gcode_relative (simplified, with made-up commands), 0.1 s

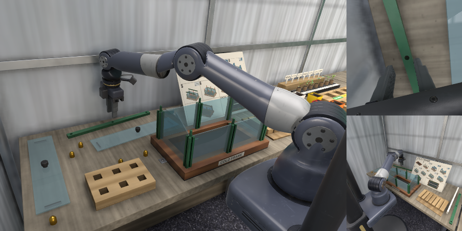R 700 306 60, 11 1 -99, -98 -14 -11, 33. Base. Camera -154 569 504, 74 -49 -46, -53 -85 6

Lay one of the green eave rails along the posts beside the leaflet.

G91 G1 X-0.2 Y-0.5 Z-6.6
